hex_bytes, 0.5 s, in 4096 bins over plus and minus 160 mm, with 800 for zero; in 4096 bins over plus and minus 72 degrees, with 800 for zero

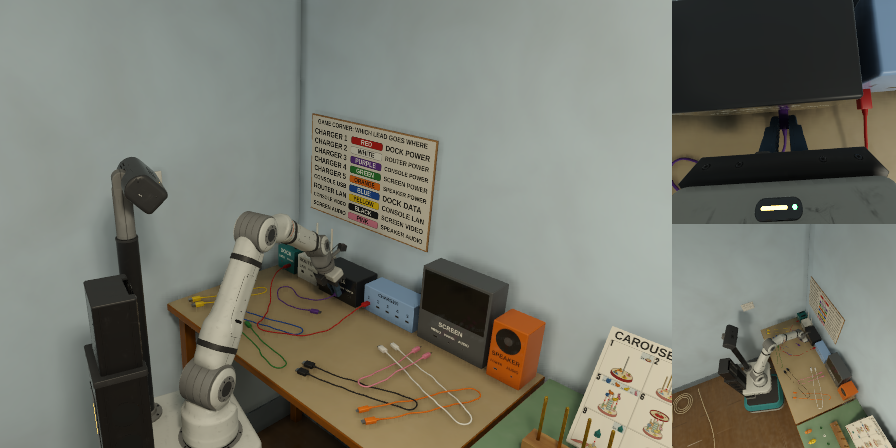R 31 926 1764, 31 90 31, 70 0 -71, 13. Base. Camera 970, 1 36 93, 100 -3 0

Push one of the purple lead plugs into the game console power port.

7F17FC7C4800800800BF5800800800
